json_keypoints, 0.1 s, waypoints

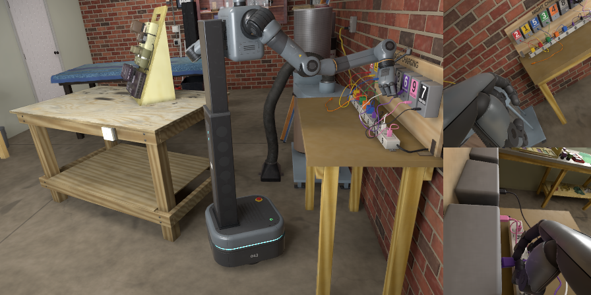R 617 -453 1032, 38 -10 -92, -76 -61 -24, 0, tips 15 39 107, 24 50 110, 6 45 63, -14 43 57. L 180 522 1141, 9 -15 -99, -93 34 -13, 11, tips 17 -27 108, 26 -66 109, 6 -43 75, -13 -40 67. Base. Camera -414 -1648 1438, 17 90 -39, 97 -22 -8
{"right": {"points": [571.9, -441.1, 1142.2, 624.7, -447.4, 1034.2, 609.5, -459.5, 1029.4], "thumb": [14.8, 39.5, 107.2], "index": [24.2, 50.0, 109.5], "middle": [5.6, 45.0, 63.3], "ring": [-13.5, 42.7, 57.0]}, "left": {"points": [169.1, 539.8, 1259.5, 165.2, 527.5, 1139.2, 194.6, 516.9, 1143.4], "thumb": [17.3, -26.7, 107.7], "index": [25.7, -66.0, 108.8], "middle": [5.6, -43.4, 74.9], "ring": [-13.1, -40.3, 66.7]}, "base": [0.0, 0.0, 0.000]}

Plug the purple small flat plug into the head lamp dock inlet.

{"right": {"points": [572.0, -441.0, 1141.9, 624.8, -447.3, 1033.8, 609.7, -459.5, 1029.0], "thumb": [18.3, 48.5, 102.7], "index": [23.2, 40.0, 102.0], "middle": [5.6, 45.0, 63.2], "ring": [-13.4, 42.3, 56.1]}, "left": {"points": [170.2, 539.4, 1260.0, 165.8, 526.8, 1139.7, 195.0, 516.3, 1143.8], "thumb": [17.4, -26.4, 107.7], "index": [25.8, -65.9, 108.8], "middle": [5.6, -43.4, 75.0], "ring": [-13.1, -40.3, 66.6]}}
